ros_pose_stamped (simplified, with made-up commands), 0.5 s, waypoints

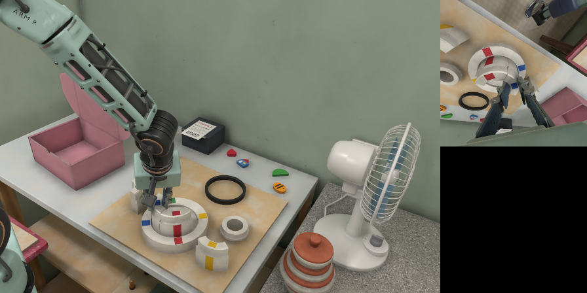R 405 81 111, 15 34 -93, -90 43 2, 23. Camera 98 -525 711, 53 65 -54, 79 -61 5
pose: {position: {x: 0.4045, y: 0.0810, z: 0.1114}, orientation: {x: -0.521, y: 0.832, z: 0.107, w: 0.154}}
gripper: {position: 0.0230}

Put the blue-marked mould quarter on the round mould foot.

pose: {position: {x: 0.4049, y: 0.0815, z: 0.1094}, orientation: {x: -0.521, y: 0.833, z: 0.107, w: 0.155}}
gripper: {position: 0.0432}
